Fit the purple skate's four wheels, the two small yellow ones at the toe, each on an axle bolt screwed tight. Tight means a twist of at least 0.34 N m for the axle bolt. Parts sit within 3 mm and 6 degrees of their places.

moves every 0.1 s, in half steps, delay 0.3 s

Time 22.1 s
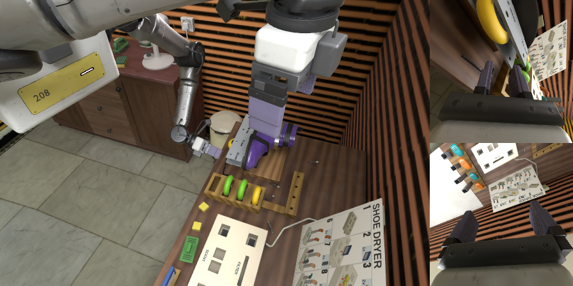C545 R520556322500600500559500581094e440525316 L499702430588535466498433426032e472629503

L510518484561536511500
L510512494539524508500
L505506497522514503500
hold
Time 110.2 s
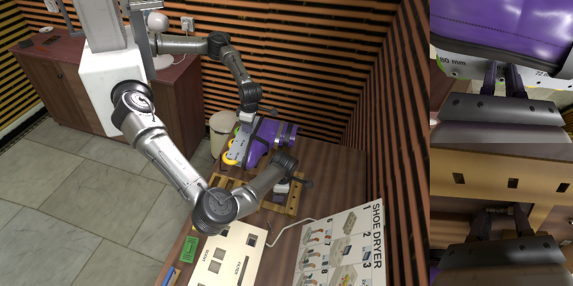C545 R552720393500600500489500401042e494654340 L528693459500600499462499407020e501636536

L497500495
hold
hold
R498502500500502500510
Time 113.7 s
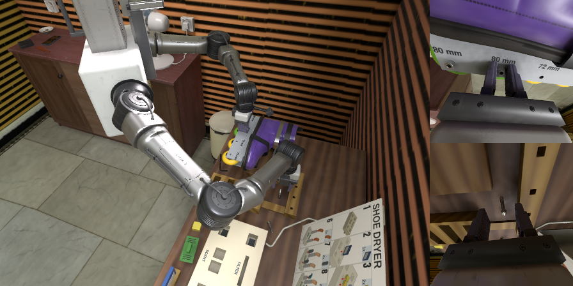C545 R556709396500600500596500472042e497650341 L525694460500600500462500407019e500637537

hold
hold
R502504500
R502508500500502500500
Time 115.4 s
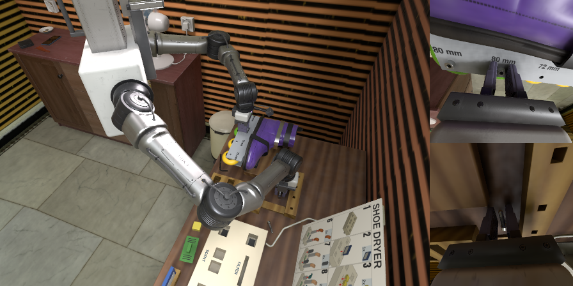C545 R556720396500600500595500470017e497654343 L525694460500600500462500407019e500637537

hold
hold
hold
hold
R500494500500502500500 L500496500500498500500
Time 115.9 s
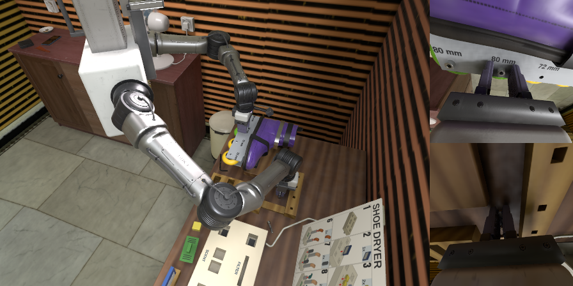C545 R556720396500600500595500470007e497654343 L525694460500600500462500407030e500637537

R500486500500504500500 L499488498499496498500
R500472502503516505500 L498474489494486492500
R498458508506530510500 L499460479487470486500
R495442513508548516500e507478498 L500450467478454482500e500480510
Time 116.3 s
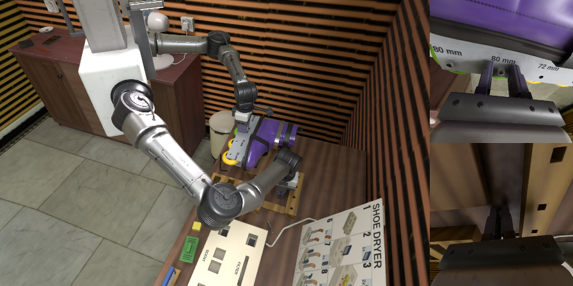C545 R556719396500600500595500469006e497654343 L525693460500600500463500407030e500636537

R491430520509566523500 L498442458468440478500
R487426530509578529500 L498438450459430476500
R485426537508584535500 L497438446452424478500
R483426543503586540500 L495440445445426482500
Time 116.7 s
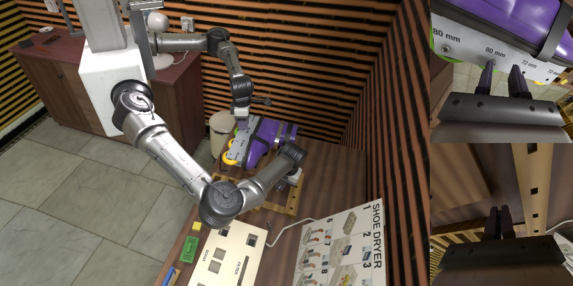C545 R555709398492600506583510445006e498651343 L524684454512599490487491401030e500633538

R482426547498586543500 L495440445439430487500
R480428549495584546500 L495446452440438492500
R478430550492582550500 L495454460448450494500
R473432551488578551500 L497466470460464496500
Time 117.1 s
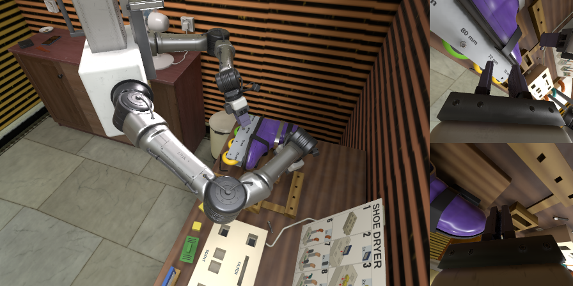C545 R552694406475595520532527409006e501648344 L524671443538587469533456417030e500634539

R464434553484572550500 L498478481473478500500
R452446552485560544500 L500488492485488501500
R442462552487548538500
R438478543491532527500e494492490
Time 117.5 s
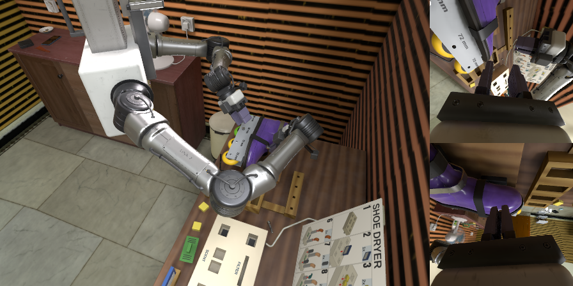C545 R547679417459585533468520408006e504646348 L523662436553572456553431451030e500641537

R442490533494518515500
R456498522498508508500
R470502513
R486502507 L500500500
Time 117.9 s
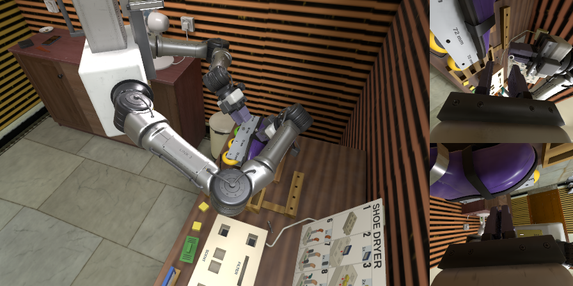C545 R535672427451577540439502421006e505644347 L523661435555571455555429455030e500643536

R496502501500500500500
hold
hold
L500502498500500500492
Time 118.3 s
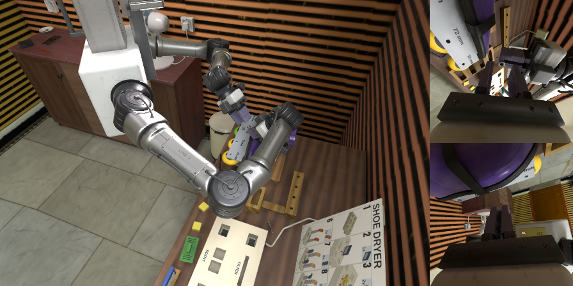C545 R530672429450576541437500422006e503644346 L523661435555571455555429455030e500643536

L505506497
L508512492
L513518489
L516522485
L514518487
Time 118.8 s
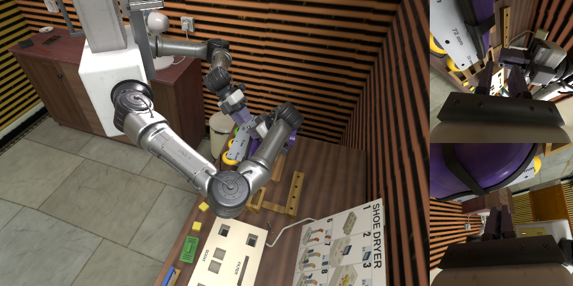C545 R530672429450576541437500422006e503644346 L523662435555571455555429455030e500643536

L508512492
L505504497
hold
hold
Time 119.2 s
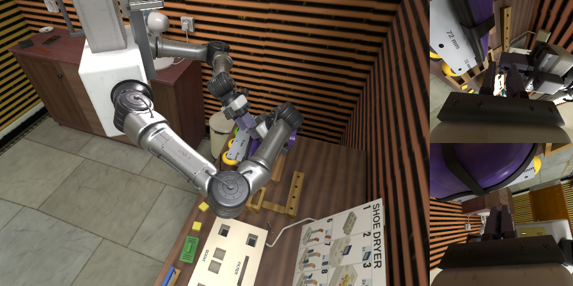C545 R530672429450576541437500422006e503644346 L526666432555571455555430455022e499645533

L500500500
L500500500500500498485
hold
hold
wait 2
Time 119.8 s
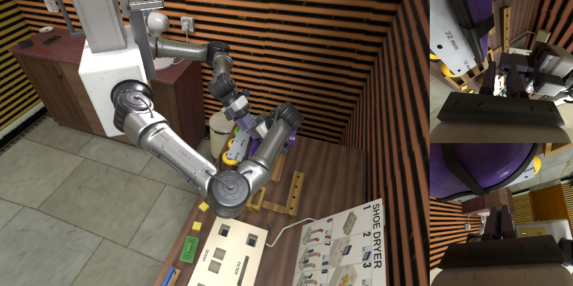C545 R530672429450576541437500422006e503644346 L527666432555571455555429455022e499646533

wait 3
R500500502500500500510
hold
hold
R500500500
hold
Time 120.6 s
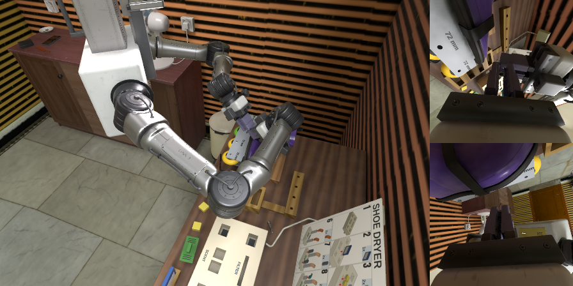C545 R530672429450576541437500422006e503644346 L527666432555571456554429455012e499646533

hold
R503498497 L498504501501500502500
R506492491498502500500 L494508507503500505500
R512492478496504499500 L489516512510500511500
R515498463490506498500 L481524518516502518500
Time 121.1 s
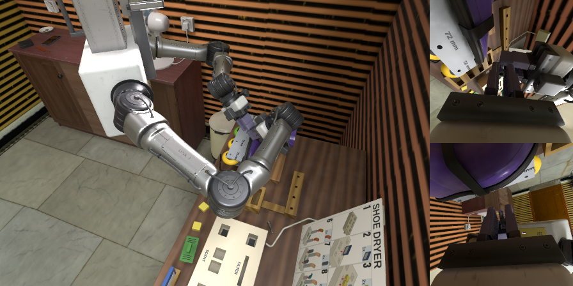C545 R530672429450576541437500422016e503644346 L527666432555571455554429455012e499646533

R518512443484510496500 L476532523524502528500
R518526426479514495500 L475538527532500539500
R515540415475518494500 L475540525537500544500
R512548410473520491500 L476540523538502546500
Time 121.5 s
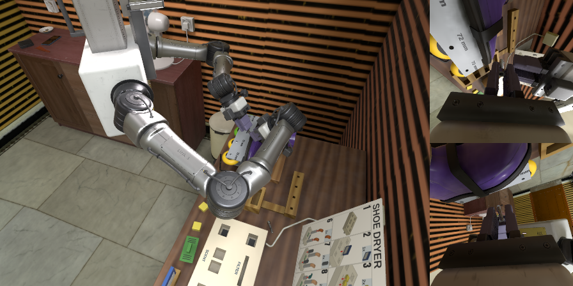C545 R532671425451578539435498424016e502643344 L524669434549577460559437450012e500645533

R512554410471522491500 L479536520535502543500
R512556410471522491500 L484532515530502536500
R511554412474522489500 L489524510524502527500
R512552410474522488500 L493514504516500518500
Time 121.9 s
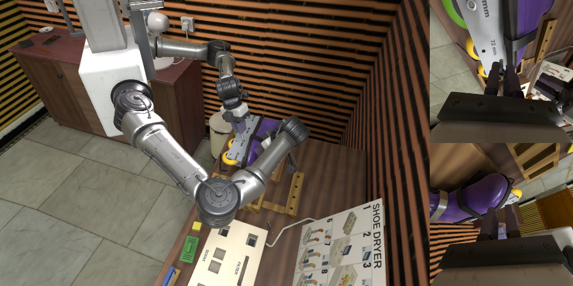C545 R535678408459586531426489434016e495641337 L519678439523596481573470438012e501643529

R512554410476522488500 L497506503508500510500
R512554410476524488500
R511552412477524486500
R512552410477524484500 L500500500
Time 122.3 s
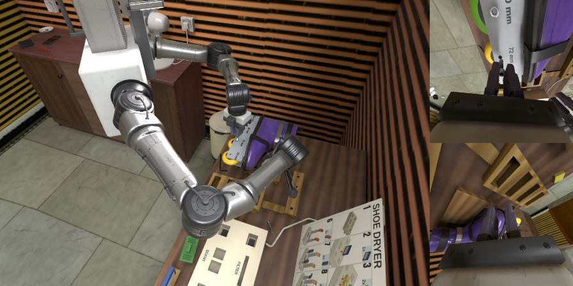C545 R537690389470593519415483450016e487639331 L517683441502600499576498435012e501643522

R510548416479522487500
R510542426482520487500
R507532444486516488500
R506522460490510491500
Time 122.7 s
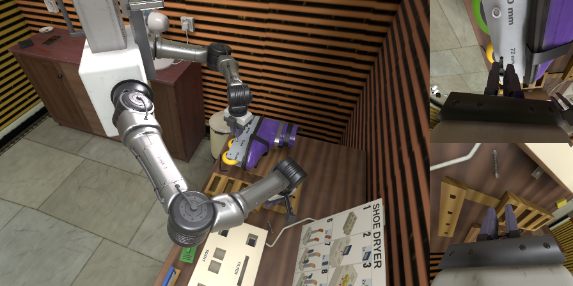C545 R540701371482598507406485468016e480638326 L516683442500600500576500435012e501643522

R503512478
R502506492498502500500
hold
hold
